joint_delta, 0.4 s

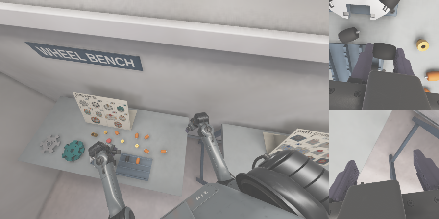R joints -20 -6 17 112 0 -91 -16, 300 -330 982, 0 0 -100, -3 -100 0, 94. L joints 3 -1 2 85 10 -87 31, 446 267 949, 0 0 -100, 68 -73 1, 37. Torso joints 698. Base. Camera 212 -30 1809, 36 -21 -91, -50 -87 0

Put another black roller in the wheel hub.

R500500500500500500500500 L505508580503504489483487 B500500500
